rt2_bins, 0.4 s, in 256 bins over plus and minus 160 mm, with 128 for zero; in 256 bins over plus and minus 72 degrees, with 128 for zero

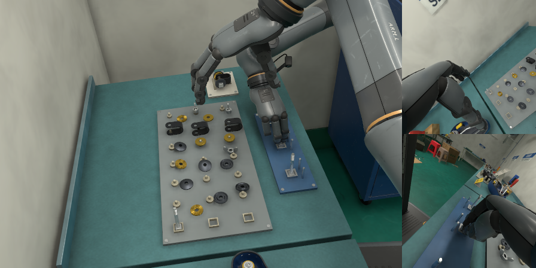R 385 -144 31, -14 16 -98, -14 97 18, 0, tips 17 40 123, 24 56 124, 6 53 124, -13 42 58. L 497 92 369, 0 0 -100, -100 0 0, 96, tips 17 13 122, 29 -106 123, 6 -107 125, -18 -107 121. Camera 516 642 753, 7 -75 -66, -100 -1 -8

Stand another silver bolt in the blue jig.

0 124 131 126 119 116 128 255 128 128 128 128 128 128 128 128 128 128 128 128 128 128 128 128 128 128 0 128 128 128 128 128 128 128 128 128 128 128 128
